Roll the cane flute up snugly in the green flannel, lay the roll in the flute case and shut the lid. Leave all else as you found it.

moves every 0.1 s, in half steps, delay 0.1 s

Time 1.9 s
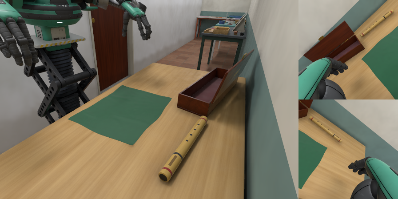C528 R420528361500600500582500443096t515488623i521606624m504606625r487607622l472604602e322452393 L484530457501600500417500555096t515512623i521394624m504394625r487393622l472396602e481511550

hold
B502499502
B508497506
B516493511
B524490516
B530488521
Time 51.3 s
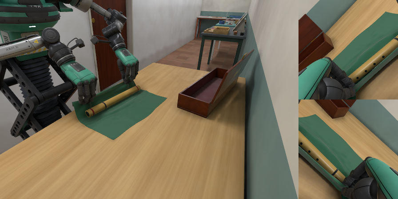C528 R448574389500600500591500458000t514539625i522550626m504548625r487547622l473549609e355537352 L478574434500600500425500566000t515462626i521450626m505451626r487453622l472451609e452523536

R539498474 L540498475
R537502475 L539500477
R539502474 L537502475
R539506474 L537508475
R536512474 L539512477
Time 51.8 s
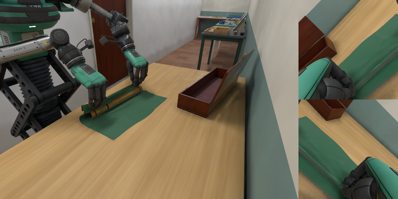C528 R458574383500600501591501458000t514539625i522550626m504548625r487547622l473549609e361536352 L487574428499600500425500566000t515462626i521450626m505451626r487453622l472451609e455524528

R532522478 L533520480
R526528484499500499500 L526526484
R516528488 L517528489
R507526493 L510526496
R503518497 L501518499
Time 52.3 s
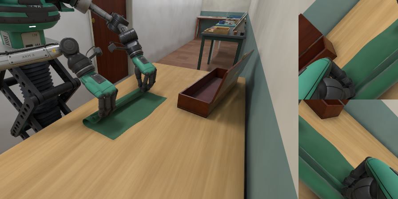C528 R467580377500600500591500458000t514539625i522550626m504548625r487547622l473549609e365537354 L496579422499600500425499566000t515462626i521450626m505451626r487453622l472451609e456527521

hold
hold
hold
R501500499t502516494i498492497m501498498r500501500l499502500 L503502500t502483494i499508497m500504498r500499500l500498500
R504502496t501505498i499504501m500506500r500507500l498508501e506494497 L506502497t501495497i500496501m499495499r500492500l499492501
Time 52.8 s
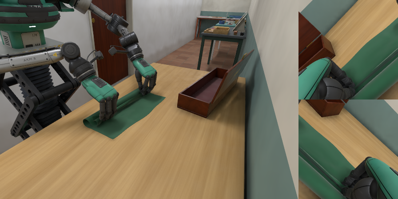C528 R467582377500600500591500458000t514539625i522550626m504548625r487547622l473549609e365537355 L497582421499600500425500566000t515462626i521450626m505451626r487453622l472451609e455528520

R507500496t501492499i499513500m500510499r499517500l499515501 L507500496t501508498i500487500m499488500r500480502l499485501
R506500494t501487499m500515500r500515500l500515500 L507500496t500513499m500485500r500486500l500485500
R507500496t500485500i500515499m500513500r501509499l501513499 L506498494t500515500i500484499m500488499r501492499
R507496496t500492500i500509499m500510501r501507500l501506499 L506496494t500508500i500491499m500492499r500495499l501494499
R506492497r500505500l501504500 L507492496t500502500i500496500l501495499
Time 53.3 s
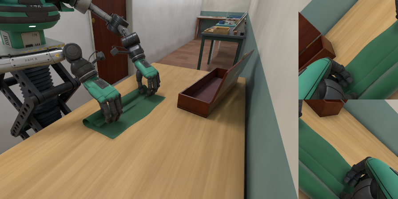C528 R469582375500600500591500458022t515527624i521565626m504564625r488563621l472567609e367537355 L498582420499600500425500566023t515473624i521434625m504436625r488437622l472434610e456528519

R506486497m500502500 L507486496
R506472497l500501500 L504472496l500498500
R501458499i500499500 L501458499
R496450501 L496450504501500499500
R491450505 L491450505e510478510
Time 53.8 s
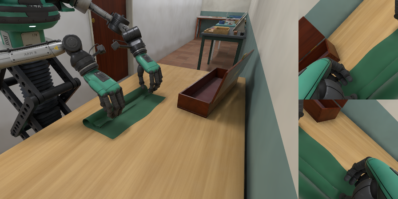C528 R470575375500600500591500457026t515526624i521568625m504568625r488568622l472570609e368535354 L500575420500600500425500566026t515474624i521433626m504433625r487432622l472430609e457526518

R493468504 L493468504
hold
R500500500
hold
hold
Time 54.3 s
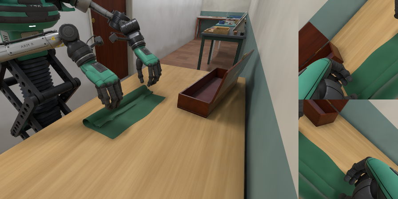C528 R469569375500600500591500458026t515526624i521567625m504568625r488568622l472570609e368534353 L498569420500600500425500566026t515474624i521433626m504433625r487432622l472430609e458523519

hold
Rt504502501i501505501m500501501
Rt528515497i502524501m500514504r500505501l500501500
Rt547534485i503548492m500540503r499520503l497511499
Rt546551468i504562478m500568489r497547497l491530494
Rt520558457i504548475m501562480r496560484l489543484
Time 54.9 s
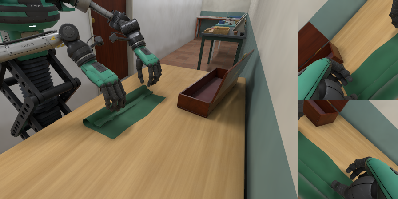C528 R469569375500600500591500458037t553547618i523602623m504595630r487581624l471576609e368534353 L498569420500600500425500566026t515474624i521433626m504433625r487432622l472430609e458523519

Rt495547463i503528480m501543475r496553475l492536482
Rt488527478m500519484l497522484
Rt490511492i501505494m500509491r499512489l499510490
Rt494504498m500504496r500504495
Rt514493499
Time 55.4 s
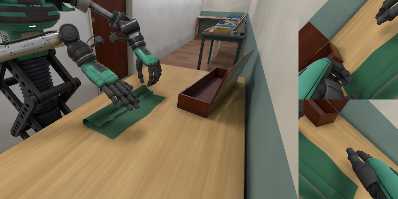C528 R469569375500600500591500458030t559602575i527642599m504652604r482643600l461620589e368534353 L498569420500600500425500566026t515474624i521433626m504433625r487432622l472430609e458523519

Rt514493500i500501500l499502498
Rt514493500i500499501
Rt513492499i499500500
Rt512491499i500500499l500500499
Rt511492499i500501499l500501499
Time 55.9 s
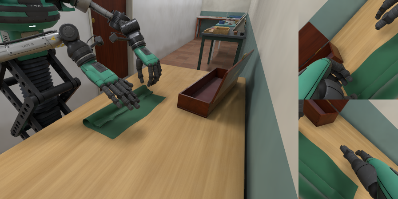C528 R469569375500600500591500458039t574594574i527642598m504654602r482645598l460623585e368534353 L498569420500600500425500566026t515474624i521433626m504433625r487432622l472430609e458523519

Rt511491498l500500499
Rt510491498l500499501
Rt511490497l500499500
Rt511489497l500500501
Rt511488496
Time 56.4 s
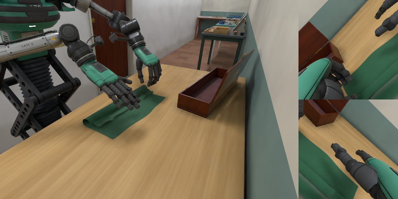C528 R469569375500600500591500458054t593579571i527643597m504654602r482645598l460623585e368534353 L498569420500600500425500566026t515474624i521433626m504433625r487432622l472430609e458523519

Rt510488496
Rt509488496l500501498
R497502511497500497500t509487496 L501496510500502500500t500506500i500494500m500494500r500494500l500494500
R494510531496496490500t508487495 L504492527500504500500t500511500i500489500m500488500r500489500l500489500
R490518551495492483500t508487495l500502498 L507488545500506500500t500516500i500484500m500484500r500485500l501486500
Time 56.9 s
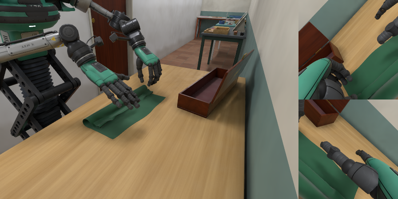C528 R469570376501600499591499458071t606563566i527643597m504654602r482645598l460623586e368534353 L499569421500600500425500566028t515475624i521431626m504432625r487431622l472429609e458523520

R486522566493490479500t507487495l500502498 L510486560499510501500r500488500
R484524573492488477500t506486494 L513484565499510501500
R486526575492488474500t505487494l499501498e478526518 L511484567500510500500l500497500
R486528575492488474500t505486494e478526521 L510484565500510500500
R484528573492488474500t504485494e480528528 L511484564501510501500
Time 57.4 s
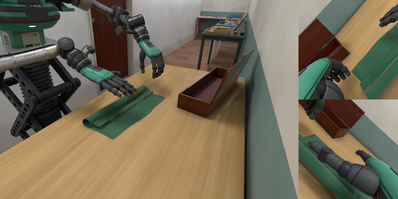C528 R466576395523597493592476468093t617540556i527643597m504654602r482645598l460624585e362540357 L501565438500600500432501573060t515490624i521416626m504416625r487415622l473414609e456517534

R486528572492488474500t504485494l500502498e479528531 L513484565501510501500
R486530569492488474500t503485493l500502498e482526531 L511486567500510500500
R489536555493492481500t502485493 L510486562499510501500
R494546534496496490500t501486493l500501498 L511486555499508501500
R497542514t500486493 L509490538500504500500
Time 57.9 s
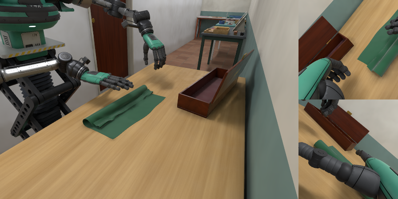C528 R464585412543590489587456479096t622518547i527643597m504654602r482645598l460624584e357548365 L504561455500600500439500579060t515491624i521416626m504416625r487415622l473413609e450508548

R498520504t500488493 L502496517
Rt499491495l500501498
Rt499493496 L500500500
Rl499501498
R500510494500498500500t499496497
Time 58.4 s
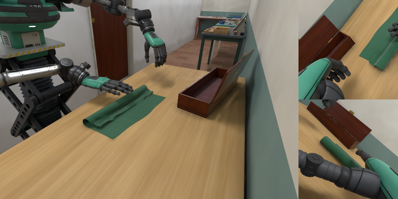C528 R463589413544589489587455479096t622502538i527643597m504654602r482645598l460623586e356549367 L505560459500600500440500580060t515491624i521416626m504416625r487415622l473413609e448505552

R500528489500496500500l499501498
R500534489t500498498
R500526494t500500497l500502498
R503514497t500500498l500502498
R507508496t500498501
